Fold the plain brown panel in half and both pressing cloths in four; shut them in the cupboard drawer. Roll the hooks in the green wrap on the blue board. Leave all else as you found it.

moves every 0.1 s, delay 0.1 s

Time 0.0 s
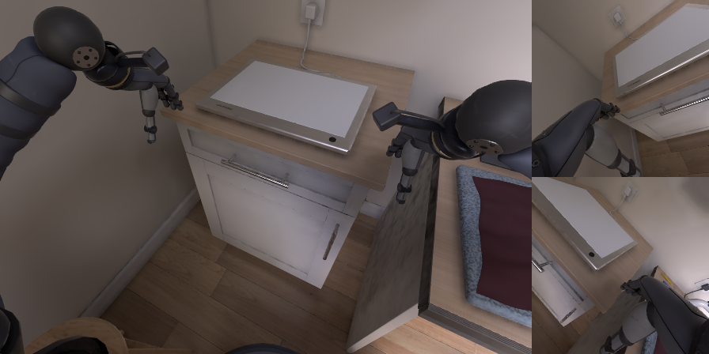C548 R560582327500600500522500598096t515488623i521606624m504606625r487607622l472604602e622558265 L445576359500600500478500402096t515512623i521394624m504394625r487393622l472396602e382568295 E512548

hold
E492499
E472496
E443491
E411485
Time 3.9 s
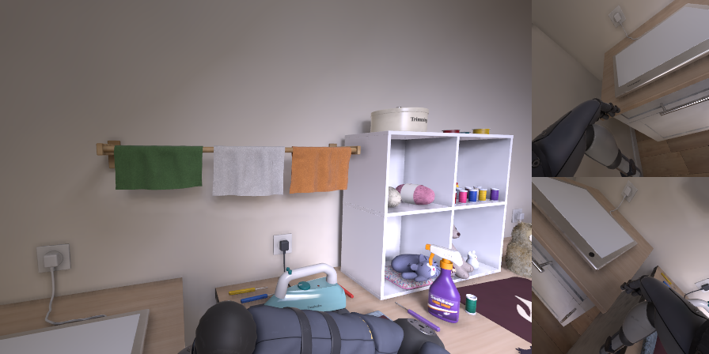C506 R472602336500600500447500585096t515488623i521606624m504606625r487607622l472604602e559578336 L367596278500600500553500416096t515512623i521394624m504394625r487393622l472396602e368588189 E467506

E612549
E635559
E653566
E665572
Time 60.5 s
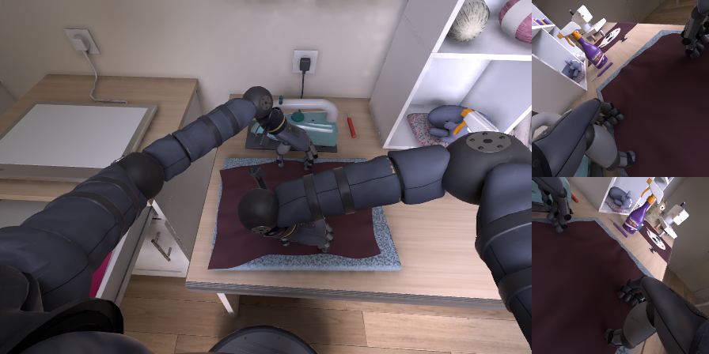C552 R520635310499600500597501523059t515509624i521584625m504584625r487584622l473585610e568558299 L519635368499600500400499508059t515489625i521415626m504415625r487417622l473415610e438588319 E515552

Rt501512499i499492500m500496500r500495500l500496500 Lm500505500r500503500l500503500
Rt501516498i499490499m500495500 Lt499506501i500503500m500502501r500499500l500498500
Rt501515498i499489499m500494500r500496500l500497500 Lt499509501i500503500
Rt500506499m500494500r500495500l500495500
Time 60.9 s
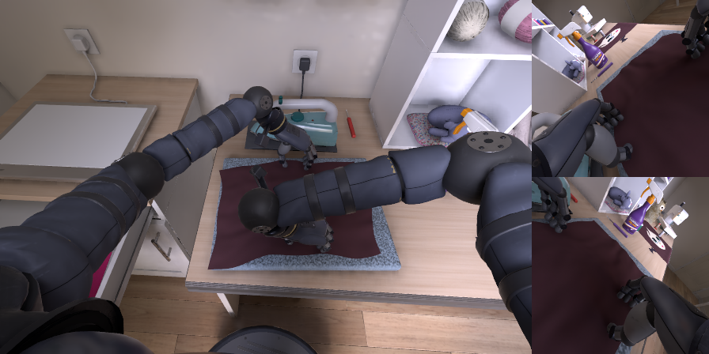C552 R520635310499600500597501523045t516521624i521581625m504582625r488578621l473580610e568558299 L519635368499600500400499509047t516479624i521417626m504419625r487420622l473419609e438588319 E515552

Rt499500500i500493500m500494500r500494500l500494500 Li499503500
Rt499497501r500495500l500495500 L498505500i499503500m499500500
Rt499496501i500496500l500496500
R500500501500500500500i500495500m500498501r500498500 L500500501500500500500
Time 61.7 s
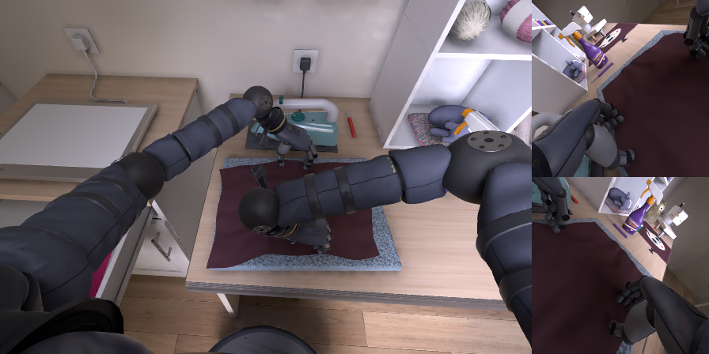C552 R520635310500600500597500523035t515523624i521572625m504574625r488569621l472571610e568558299 L519635368499600500400499509053t515487625i520420626m504419625r487419622l473416609e439588319 E515552

Rm500497500l500498500 L500501500i500499500
Rm500498500r500499500
Rt500499500i500501500r500501500l500500499 Lm501500500
R500502500499500501500t500497500i500503500m499500500r500504500l500504500 L500502500
R502503499499497501500t500496500i500504500m500501500r500507500l500507500 L495502498500496501500
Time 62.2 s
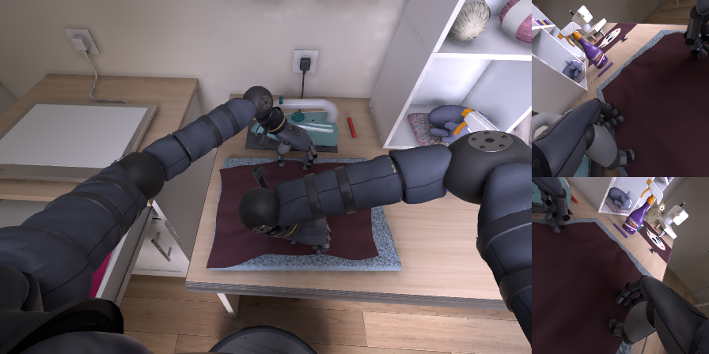C552 R520635310499600500597501523033t515524624i521570625m504573625r488568621l472569609e568558299 L519635368499600500400499509053t515487625i521420626m504419625r487419622l473416609e439588319 E515552

R505502497500492500500i500504500r500506500l500507500 L489502496500491501500
R508502496500489500500t500498501i500504501m500502501r500504500 L485502495500489500500m500501500
R510502497500488500500i500504501m500503501 L484502494500488500500
R510502497500488500500i500505501 L484502493499488500500i501501500
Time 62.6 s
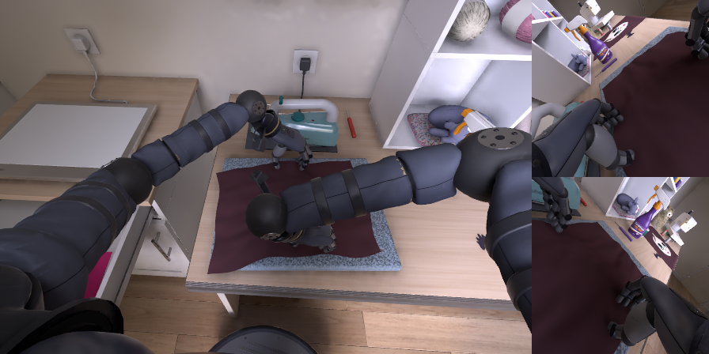C552 R522635309499600500594501535037t515520624i521572625m504572625r488575621l472577609e571556299 L515635366499600500400499496054t515487625i521418626m504418625r487419622l473416609e433590317 E515552

R510502497499489500500m500503501 L484502493499488501500i501502500
R510502498499489500500t499499500i501505501m500504501 L484502493500488501500m500502500
R509502499500488500500i501505501 L485502492500488501500i500502499
R509502499500488500500 L484502491500488501500
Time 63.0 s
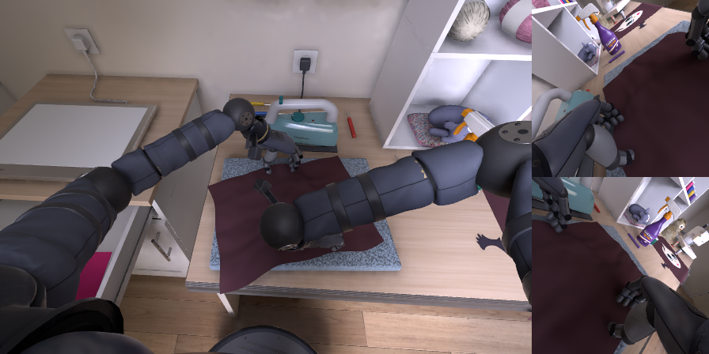C552 R525635308499600499586501550038t515520625i521573625m504574625r488575621l472577609e575553298 L508635363499600500402499479054t515487625i521419626m504418625r487419622l473416609e423592313 E515552

R509503499500488500500i500505501m499503501 L485502490499488500500
R509503500500489500500i500505500 L485502489499488500500i500499501m499503500
R509503500499489500500 L485502489500489501500
R507503500499492500500 L490502492500492501500
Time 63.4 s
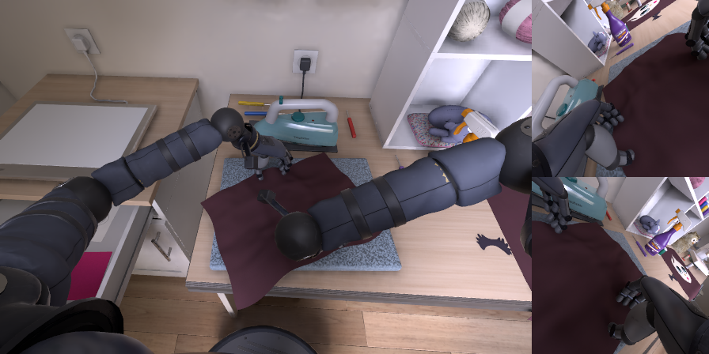C552 R528635308499600500576501564039t515519625i521574625m504574625r488575621l472577609e579550297 L502635359500600500407500462053t515487625i521419625m504419625r487419622l473416609e415593309 E515552

L495502497
hold
Lm501500500
L500502500i499503499
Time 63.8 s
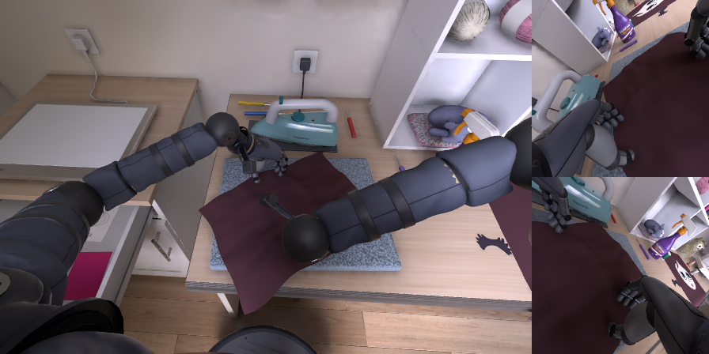C552 R529635308499600499573501568040t515519625i521575625m504574625r488575621l472577609e581549297 L500635357500600500409500458053t515487625i521417626m504421625r487419622l473416609e411594307 E515552

R503502501500498500500e505504498 L498502499499498501500
R505502503500494500500e513508495 L493502496499494501500
R507502505499490500500i501503501e517507493 L488502493500490501500m501500500
R507502507499489500500t501500500i501502501 L486502492500488500500i500499501m500501500
R507502509500488500500 L486502493499488500500
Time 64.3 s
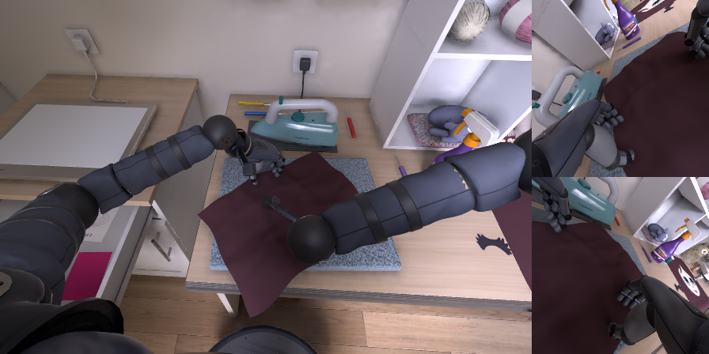C552 R531635309499600499567501574040t515519625i521575625m504574625r488575621l472577609e585550295 L498635356499600500413499450053t515487625i520420625m504419625r487419622l473416609e408594305 E515552

R506503510500488500500m500503501 L487502493499488501500
R506503509500488500500 L488502492500488501500
R506503509500488501500t499500500 L487502492500488501500i501502499
R505503510499488501500 L488502492499488500500
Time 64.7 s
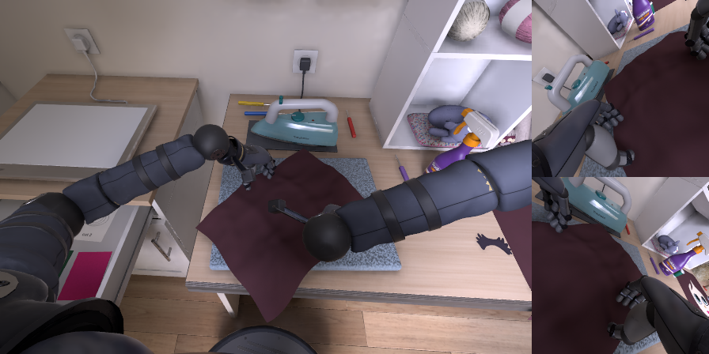C552 R533635312500600499553501585040t516519625i521574626m504575625r488575621l472577609e589547294 L492635353500600500423500436054t515487625i521417626m504419625r487419622l473416609e403595301 E515552

R505503510499489500500 L489502491499488500500i500503499
R505503511500489500500 L489502490499489501500i500501500
R504503511500488500500 L489502490499489501500i500499500
R504503511499488500500i500505500 L490502490500488501500i500499501
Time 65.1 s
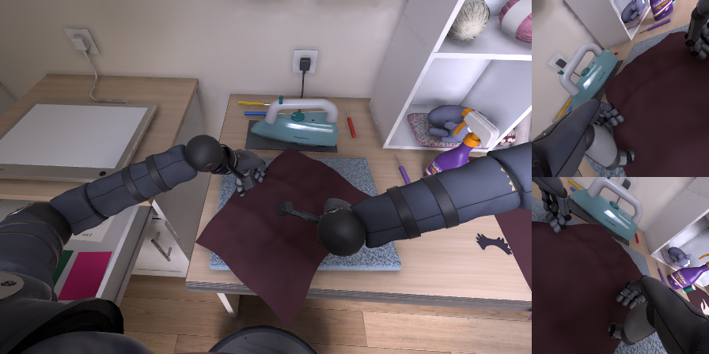C552 R534635316500600499538501592040t515519625i521574626m504574625r488575621l472577609e593544291 L488635349500600499435499424053t515487625i521420625m504418625r487419622l473416609e400596296 E515552

R503503512499488500500 L491502491500488501500m499502500
R503503515500488500500 L491502492499488500500e496501494
R503503517500488500500 L491502494499488500500
R502502519499488500500 L492502496499488501500
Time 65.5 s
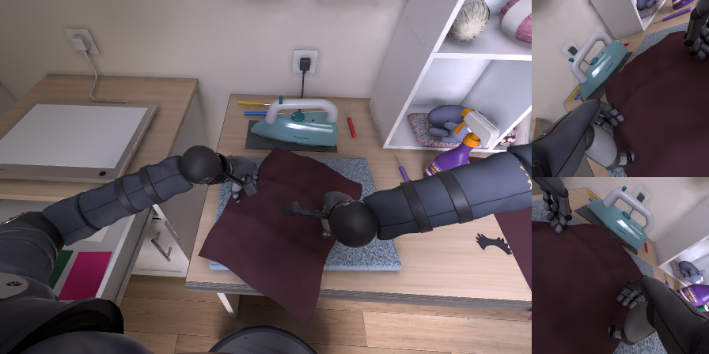C552 R535635321500600499521501598040t515519625i521575625m504574625r488575621l472577609e596541290 L484635345500600500449500414054t515487625i521418626m504419625r487419622l473416609e397597293 E515552

R502502520499489500500t501501500i501503500e508502495 L493502496499488501500i499502500
R502503520500489501500e510507494 L494502496499488500500
R501503519500488501500i501502500e508507495 L494502495499489500500i499503499m501501500
R500502519500488500500e509506495 L495502495499489501500
